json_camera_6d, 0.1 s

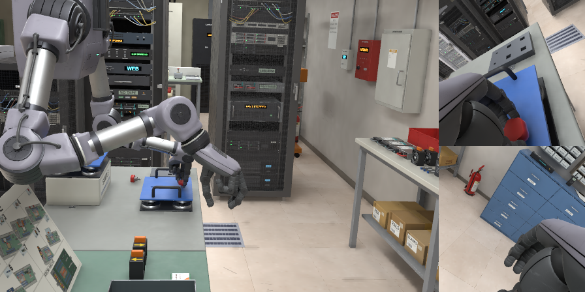R 4 123 1063, -4 97 23, 100 3 7, 31, tips 15 24 125, 22 69 125, 5 69 125, -11 40 66, -27 37 59. L -147 143 1927, -4 97 23, 43 23 -87, 26, tips 15 -28 124, 22 -69 125, 5 -68 125, -11 -40 61, -27 -37 56. Base. Camera 668, 4 -97 -23
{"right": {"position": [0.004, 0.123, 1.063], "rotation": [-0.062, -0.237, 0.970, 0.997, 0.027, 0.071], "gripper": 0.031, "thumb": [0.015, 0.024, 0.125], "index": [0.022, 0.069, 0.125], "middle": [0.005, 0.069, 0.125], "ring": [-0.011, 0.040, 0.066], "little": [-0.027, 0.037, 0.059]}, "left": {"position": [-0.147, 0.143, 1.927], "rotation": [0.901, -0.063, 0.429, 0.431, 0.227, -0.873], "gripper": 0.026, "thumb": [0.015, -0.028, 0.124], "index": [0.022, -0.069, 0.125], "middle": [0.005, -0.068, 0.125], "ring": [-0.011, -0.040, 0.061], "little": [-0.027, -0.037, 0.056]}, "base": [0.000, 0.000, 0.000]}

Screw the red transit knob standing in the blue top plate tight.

{"right": {"position": [0.004, 0.123, 1.063], "rotation": [-0.065, -0.234, 0.970, 0.997, 0.027, 0.073], "gripper": 0.031, "thumb": [0.015, 0.024, 0.125], "index": [0.022, 0.070, 0.125], "middle": [0.005, 0.069, 0.126], "ring": [-0.011, 0.040, 0.066], "little": [-0.027, 0.037, 0.059]}, "left": {"position": [-0.147, 0.143, 1.927], "rotation": [0.991, 0.011, 0.132, 0.125, 0.236, -0.964], "gripper": 0.010, "thumb": [0.019, -0.064, 0.107], "index": [0.020, -0.046, 0.117], "middle": [0.005, -0.048, 0.116], "ring": [-0.011, -0.040, 0.059], "little": [-0.027, -0.037, 0.055]}, "base": [0.000, 0.000, 0.000]}
